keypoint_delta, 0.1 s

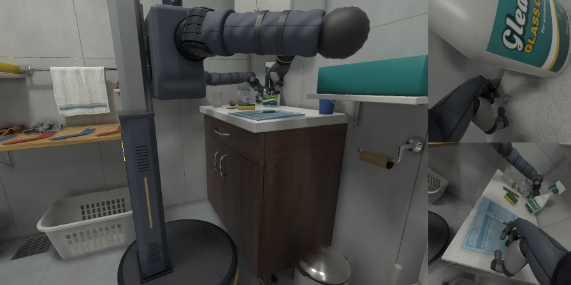R 231 47 867, 0 100 0, -16 0 99, 14, tips 17 26 106, 17 67 108, 6 43 74, -10 40 66, -21 39 59. L 340 123 1511, 1 87 50, -100 5 -6, 13, tips 17 -27 106, 18 -66 108, 6 -44 74, -10 -40 66, -21 -39 60. Base. Camera 1000, -1 26 97, 100 3 0

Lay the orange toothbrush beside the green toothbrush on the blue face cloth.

R500500500t500500500i499500500m500500500r500500500l500500500 L503505501504498502495498501t500500500i500500500m500500500r499500500l501500500 B500500500
